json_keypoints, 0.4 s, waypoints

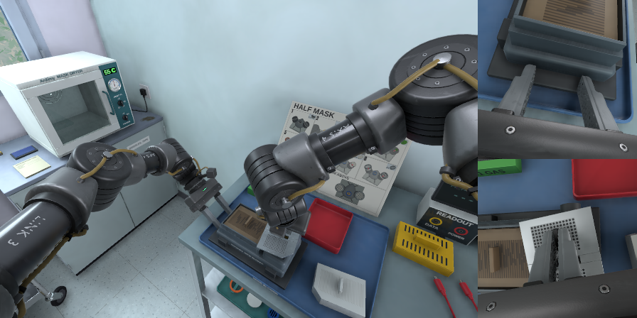R 523 -82 978, 46 -17 -87, -37 -93 -1, 5. L 599 89 889, -39 -67 -64, -86 51 0, 49. Base. Camera 133 7 1478, 79 6 -61, 7 -100 0
{"right": {"points": [468.7, -61.7, 1083.0, 527.9, -70.6, 978.3, 518.7, -93.9, 978.0]}, "left": {"points": [646.0, 168.8, 965.1, 569.4, 106.4, 888.7, 628.9, 71.4, 888.8]}, "base": [0.0, 0.0, 0.000]}

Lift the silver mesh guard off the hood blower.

{"right": {"points": [470.4, -66.3, 1062.1, 525.2, -86.6, 956.8, 515.1, -103.9, 956.8]}, "left": {"points": [646.0, 167.5, 958.1, 569.9, 105.8, 880.7, 629.5, 70.9, 880.8]}}
